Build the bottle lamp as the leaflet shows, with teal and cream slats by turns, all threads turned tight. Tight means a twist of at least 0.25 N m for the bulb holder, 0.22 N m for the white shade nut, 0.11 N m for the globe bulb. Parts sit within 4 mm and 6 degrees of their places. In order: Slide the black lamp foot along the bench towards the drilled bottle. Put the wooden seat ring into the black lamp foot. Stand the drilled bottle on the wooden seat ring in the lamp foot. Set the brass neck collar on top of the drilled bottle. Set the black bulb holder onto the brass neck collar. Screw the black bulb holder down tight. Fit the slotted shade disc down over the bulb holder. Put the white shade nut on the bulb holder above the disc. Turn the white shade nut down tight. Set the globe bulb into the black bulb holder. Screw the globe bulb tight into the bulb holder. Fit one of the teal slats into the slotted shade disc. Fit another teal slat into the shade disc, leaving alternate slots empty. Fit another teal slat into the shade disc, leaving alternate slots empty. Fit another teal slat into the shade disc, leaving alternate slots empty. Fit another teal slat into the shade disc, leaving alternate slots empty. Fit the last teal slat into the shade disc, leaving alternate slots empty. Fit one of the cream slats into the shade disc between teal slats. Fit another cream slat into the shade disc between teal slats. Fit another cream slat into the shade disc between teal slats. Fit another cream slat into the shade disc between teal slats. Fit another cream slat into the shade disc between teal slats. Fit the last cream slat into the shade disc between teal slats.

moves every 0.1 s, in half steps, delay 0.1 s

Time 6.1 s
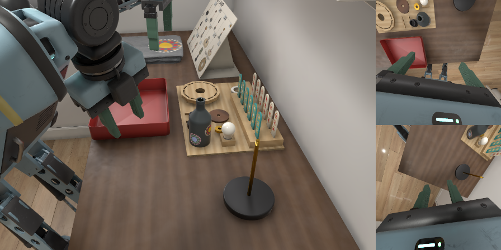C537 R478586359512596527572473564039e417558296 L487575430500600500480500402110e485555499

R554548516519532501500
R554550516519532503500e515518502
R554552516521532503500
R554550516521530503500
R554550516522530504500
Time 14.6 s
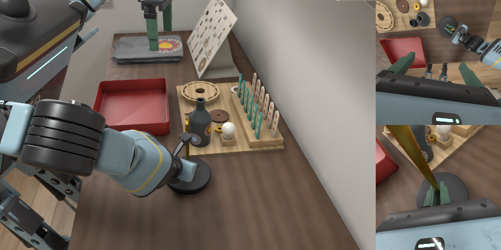C537 R504665416538562568588499452010e458573336 L487575430500600500480500402110e474536505

hold
R500500500500500500530 L504510507496492501500
L510524516492484502500
L519540526488478503500
L525550531486472504500
L528554534485468504500
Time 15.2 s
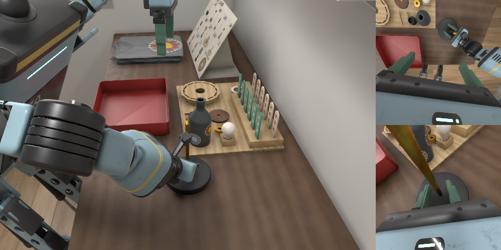C537 R504665416538562568588499452040e458573336 L490581434499600493492493401110e475539511

R498498499 L528554534485466504478
R489486490e490496478 L526552534485466504500e493536560
R482472478e481486460 L528554534485468504500e489534559
R478458458502500501500e468480442 L528552534483468507500
R483450445505500503500 L526552534484468509500
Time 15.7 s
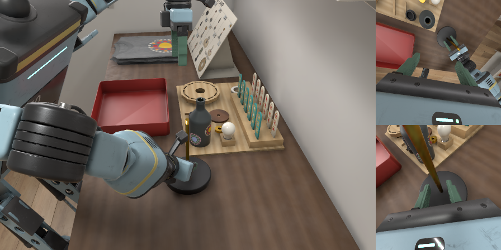C537 R502661413538562568588500452040e456571332 L497596444499598478523479405088e474549527

R507454440510506506500 L525550533484470509500
R534464441513510509500 L525548531486472508500
R558470432518514514500e429616412 L527548530486472510500
R572470423523518517500e439606442 L528552534486470510500
R568468428526520518500e454584467 L528554536484470510500
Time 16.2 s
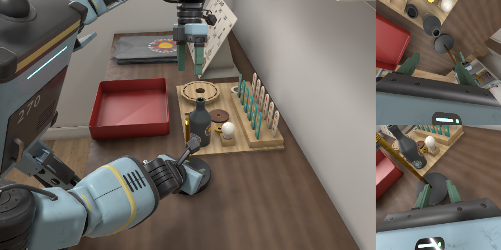C537 R511650394539556573581516444040e437590306 L505611454500593463553469421088e469562542

R557468433526520518504e468562482 L526554536483470513500
R543464443528518519500e476536488 L528550534483470515500
R530466449530516519500e483520490 L528552534483470515500
R517468456528516519500e480514489 L530554533483472515500
R508468461528514519500e478512487 L528554536484472517500
